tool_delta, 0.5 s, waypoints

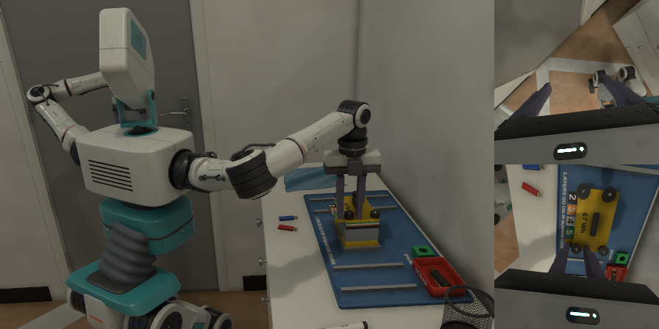R 233 494 884, 0 100 0, 100 0 -3, 34. L -487 453 1522, 0 100 0, 86 0 -52, 128. Base. Camera 610, -2 37 93, 100 6 0

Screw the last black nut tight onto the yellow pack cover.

R500500500500500366500 L499499500 B500500500
